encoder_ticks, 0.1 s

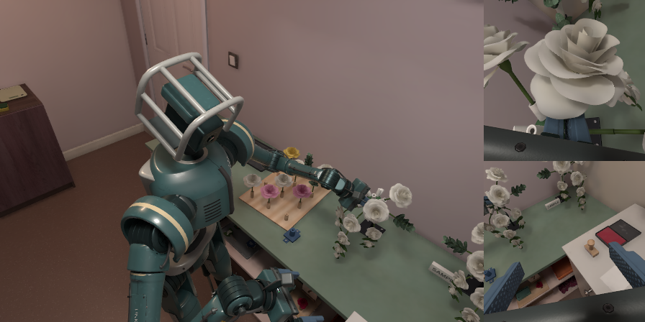R joints 24 48 -4 136 69 -75 6, 438 -179 412, 63 59 -51, 68 -73 0, 110. L joints 21 44 -19 111 11 -65 -24, 577 345 287, 85 19 -50, -37 -46 -81, 4. Torso joints 484. Base. Camera 452 -626 1147, -31 73 -61, 91 40 2
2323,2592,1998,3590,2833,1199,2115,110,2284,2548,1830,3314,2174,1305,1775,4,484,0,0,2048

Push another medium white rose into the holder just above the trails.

2322,2593,2000,3590,2836,1198,2115,110,2289,2543,1826,3320,2168,1296,1776,20,484,0,0,2049
